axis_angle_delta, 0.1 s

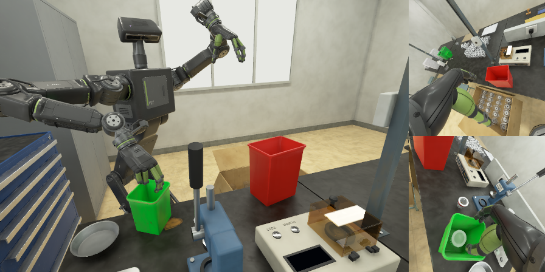R 344 -353 946, -1 1 -100, 100 -7 -1, 64, tips 15 7 124, 24 86 126, 6 86 125, -10 41 63, -22 40 58. L 450 49 1320, 0 0 -100, -100 0 0, 96, tips 15 12 123, 21 -106 124, 4 -106 125, -13 -107 122, -28 -104 102. Camera 783 -740 1300, -47 82 -33, 87 48 -5

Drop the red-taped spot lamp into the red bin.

right position: 2.1 0.6 2.3; rotation: -0.14 -0.16 0.98 2.0; gripper: 6.4; thumb: 0.0 0.0 0.0; index: 0.0 0.0 0.0; middle: 0.0 0.0 0.0; ring: 0.0 0.0 0.2; little: 0.1 -0.1 0.1
left position: -0.1 0.0 0.0; rotation: -0.54 0.77 0.34 0.1
